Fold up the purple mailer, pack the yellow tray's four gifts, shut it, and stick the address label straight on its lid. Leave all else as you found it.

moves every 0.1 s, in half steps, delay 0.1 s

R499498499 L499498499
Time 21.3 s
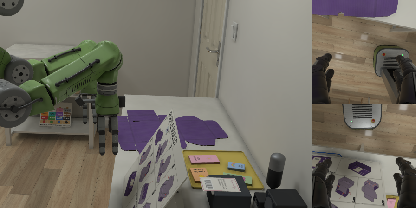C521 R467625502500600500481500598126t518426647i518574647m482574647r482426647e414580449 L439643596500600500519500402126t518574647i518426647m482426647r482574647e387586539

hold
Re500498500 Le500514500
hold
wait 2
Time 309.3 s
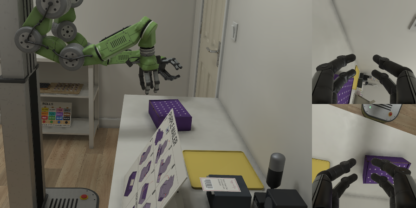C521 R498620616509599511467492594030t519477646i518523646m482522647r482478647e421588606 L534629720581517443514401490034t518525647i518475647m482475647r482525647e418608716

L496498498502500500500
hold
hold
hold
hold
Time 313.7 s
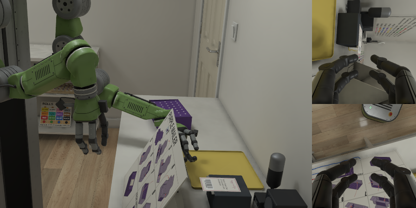C521 R461620481514599505520492598030t519477646i518523646m482522647r482478647e390588512 L534648524533511406504401490026t518521646i518479646m482480646r482520646e443612603

L494532433
L500526439
L501514463
hold
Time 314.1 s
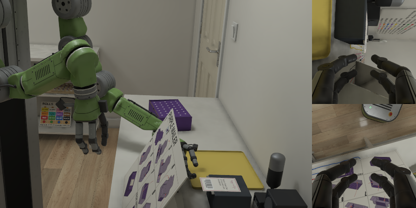C521 R461620481514599505520492598030t519477646i518523646m482522647r482478647e390588512 L533655510533510406503401490028t518522646i518478646m482478646r482522647e449612597

hold
hold
L498498501
L501498497
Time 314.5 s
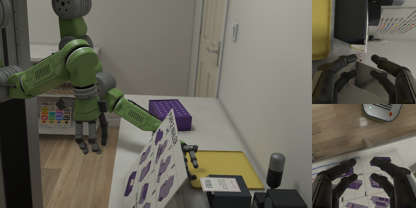C521 R461620481514599505520492598030t519477646i518523646m482522647r482478647e390588512 L533655510533511406503401490028t518522646i518478646m482478646r482522647e450612596

L506498481
L511498465t500497500i500502500m500502500r500497500
L513498460t500495500i500504500m500505500r500495500
L511500460r500495500
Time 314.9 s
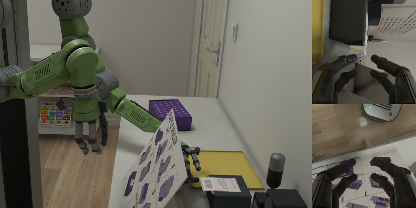C521 R461620481514599505520492598030t519477646i518523646m482522647r482478647e390588512 L535655505533510406503401490025t518520646i518479646m482479646r482521647e453611594

L511498465t500497500i500504500m500504500r500496500
L508498469500500500500t500497499i500505499m500505499r500495499
L508498471t500489496i500515495m500515494r500484494
L507498474t500498499i500502499m500502499r500497499
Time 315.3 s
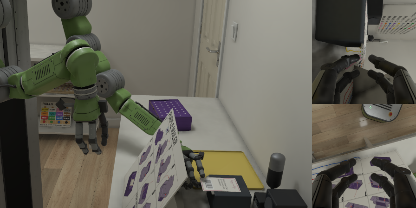C521 R461620481514599505520492598030t519477646i518523646m482522647r482478647e390588512 L537655498533510406503401490015t518515646i518484646m482485646r482515646e458608588

L505498484t500503502i500497502m500496502r500504502
hold
hold
Lt500497500i500502500m500502500r500498500
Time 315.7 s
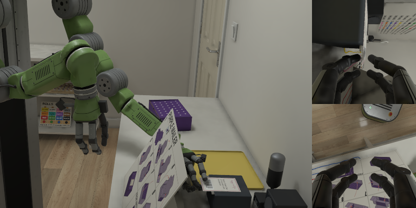C521 R461620481514599505520492598030t519477646i518523646m482522647r482478647e390588512 L538655494533510406503401490015t518516647i518484647m482484647r482515647e462606585

Lt500494500i500505500m500505500r500494500
Li500505500
Lt500494500i500505500m500505500r500495500
Lt500494500i500505500m500505500r500494500
Li500505500m500505500r500495500
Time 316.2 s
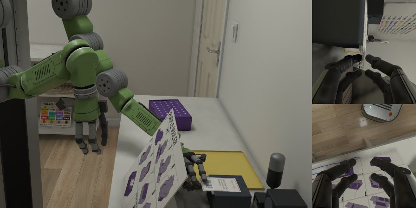C521 R461620481514599505520492598030t519477646i518523646m482522647r482478647e390588512 L538655494533510406503401490004t518509647i518489647m482489647r482509647e462606585

L498496501i500505500m500505500
L498488501t500487493i500517491m500517491r500483490
L496480502t500476484i500533477m500533477r500466476
L494474505497500499500t500467475i500543463m500542463r500457462
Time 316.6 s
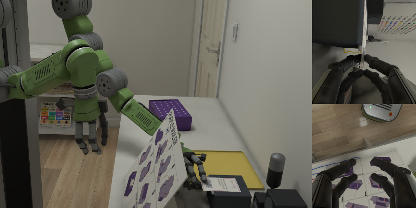C521 R461620481514599505520492598030t519477646i518523646m482522647r482478647e390588512 L538654494533510406503401490000t518505647i518493647m482494647r482506647e461606586

L490468512t500469477m500541465r500458464
L489462517494500497500i500543465m500541466
L487462518492500497500t500470478
L491476514
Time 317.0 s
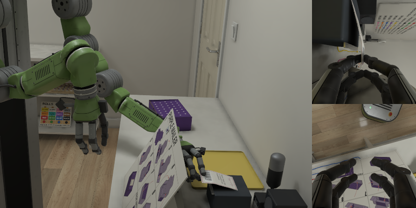C521 R461620481514599505520492598030t519477646i518523646m482522647r482478647e390588512 L537648496533508406502400492000t518503645i518494646m482495645r482504645e456608589

L497490506497500499500
L498498501
hold
L497496504
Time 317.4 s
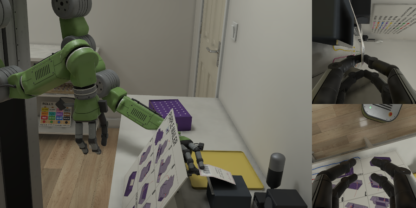C521 R461620481514599505520492598030t519477646i518523646m482522647r482478647e390588512 L536645498533506406502400495000t518503645i518494646m482495645r482504645e454609591

L493488531497500499500
L488482560
L485480575
L485476580497502499500
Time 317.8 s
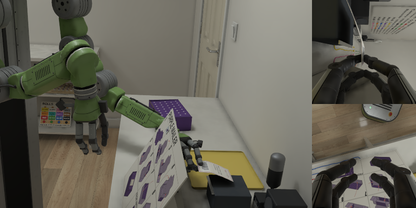C521 R461620481514599505520492598030t519477646i518523646m482522647r482478647e390588512 L535643504533505406502400496000t518503645i518494646m482495645r482504645e450611594

L489476582496508500500
L492478585496514502500
L497476590497522504500
L500476595497526506500
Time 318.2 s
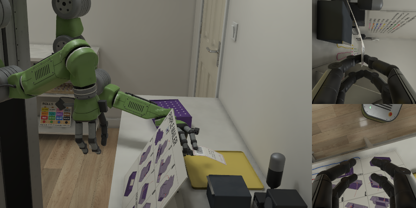C521 R461620481514599505520492598030t519477646i518523646m482522647r482478647e390588512 L533639521529504404502400497000t518503645i518494646m482495645r482504645e444612602

L500476599497528508500
L498476600499530507500
L500474599499530507500
L499476593499528507500
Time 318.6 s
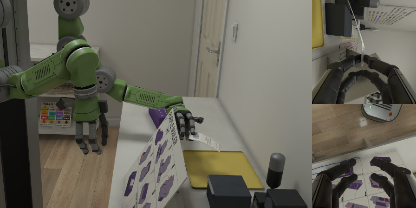C521 R461620481514599505520492598030t519477646i518523646m482522647r482478647e390588512 L532634542510503401507400497000t518503645i518494646m482495645r482504645e452609607

L499486559500520504500
L499492521
L498496501t500470479i500543464
hold
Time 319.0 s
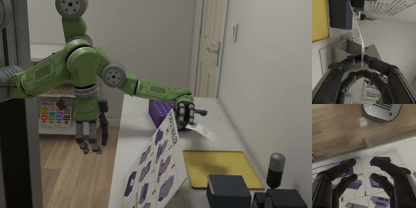C521 R461620481514599505520492598030t519477646i518523646m482522647r482478647e390588512 L532631555497503400510401496000t518503645i518494646m482495645r482504645e461605612

hold
hold
B499502503
B498509511
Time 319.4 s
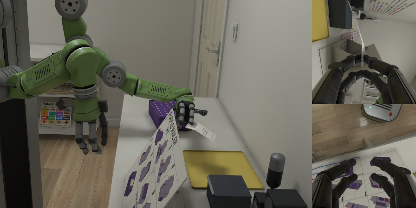C521 R461620481514599505520492598030t519477646i518523646m482522647r482478647e390588512 L532631554496503400510401496000t518503645i518494646m482495645r482504645e461605612

B496520522
B493531534
B490540545
B488547555
